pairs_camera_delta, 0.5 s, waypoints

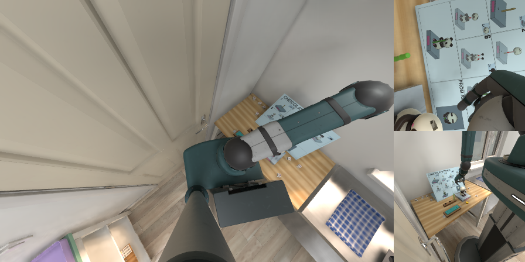R 588 87 887, 29 68 67, 48 -71 52, 40, tips 15 9 124, 15 85 125, 6 44 74. Base. Camera 1027, 0 -36 -93

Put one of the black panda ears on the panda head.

position x=-33 y=-30 z=+30 rotation rx=+6.2 ry=-0.4 rz=+4.3 grip=-19 thumb thumb_x=+0 thumb_y=+12 thumb_z=+0 index index_x=+1 index_y=-14 index_z=+0 middle middle_x=+0 middle_y=+0 middle_z=+0 | base forward=+0 left=+0 turn_left=+0.0
